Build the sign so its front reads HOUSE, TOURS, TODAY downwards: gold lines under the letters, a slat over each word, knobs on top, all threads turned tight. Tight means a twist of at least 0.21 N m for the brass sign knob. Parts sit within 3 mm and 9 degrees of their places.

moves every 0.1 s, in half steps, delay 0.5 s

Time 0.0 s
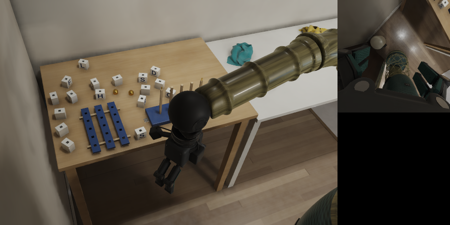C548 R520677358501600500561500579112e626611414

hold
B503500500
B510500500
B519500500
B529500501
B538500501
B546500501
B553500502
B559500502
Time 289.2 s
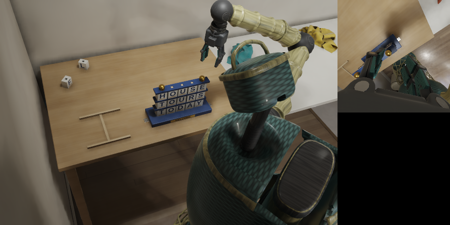C548 R564712524500600500585500448056e668708550

hold
hold
hold
hold
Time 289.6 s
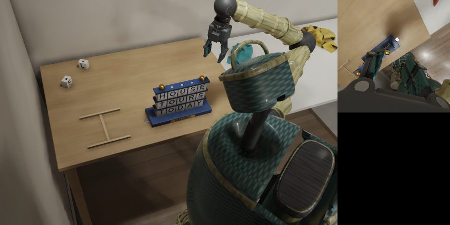C548 R565709524500600500585500448056e669707549

R497500498
hold
hold
hold
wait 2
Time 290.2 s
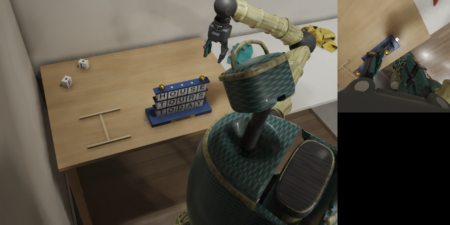C548 R565709524500600500585500448056e669706549

hold
hold
hold
hold
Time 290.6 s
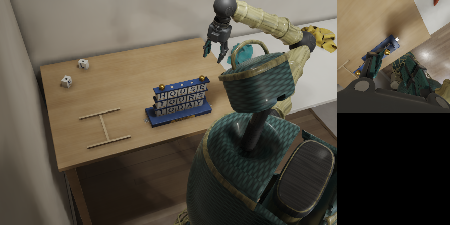C548 R565709524500600500585500448056e669706549

hold
hold
hold
hold
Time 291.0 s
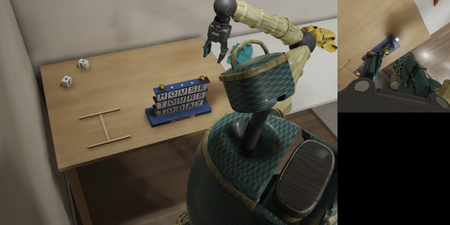C548 R565709524500600500585500448056e669706549

done
